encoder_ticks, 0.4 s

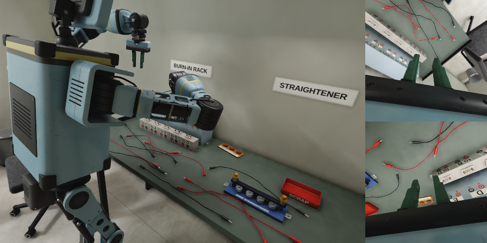R joints 83 45 -71 113 -105 102 -101, 436 -219 240, 12 -6 -99, 27 96 -3, 28. L joints 135 16 -94 91 -57 100 -74, 379 41 479, 1 9 -100, -50 86 7, 28. Torso joints 509. Base. Camera -321 -797 641, 73 55 -40, 62 -78 7
2997,2562,1243,3338,850,3206,902,28,3588,2225,979,3087,1397,3184,1206,28,509,0,0,2048

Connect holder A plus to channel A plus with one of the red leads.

2968,2539,1219,3342,794,3187,971,28,3556,2249,900,3165,1356,3115,1412,28,509,0,0,2048
